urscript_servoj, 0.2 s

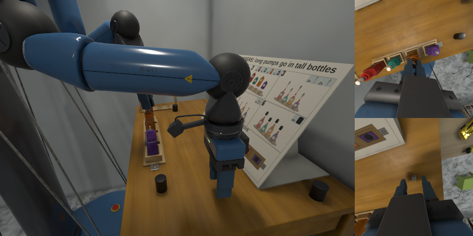R joints 13 8 75 0 -82 -7, 467 -303 39, 1 0 -100, -10 -100 0, 41. L joints -48 -4 108 -3 -95 19, 332 -45 147, 15 -8 -99, -48 -88 0, 12. Torso joints 784. Base. Camera 341 -562 315, 14 91 -40, 98 -18 -5
servoj([0.2234, 0.1365, 1.3070, 0.0021, -1.4394, -0.1278]) # right
rq_move(144) # right
servoj([-0.8347, -0.0716, 1.8804, -0.0542, -1.6500, 0.3275]) # left
rq_move(223) # left
set_torso([0.784])
set_base([0.000, 0.000, 0.0000])

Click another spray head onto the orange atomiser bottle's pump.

servoj([0.2241, 0.1399, 1.3034, 0.0024, -1.4405, -0.1284]) # right
servoj([-0.8333, -0.0696, 1.8561, -0.0515, -1.6344, 0.3271]) # left
rq_move(255) # left
set_base([0.000, 0.000, -0.0001])
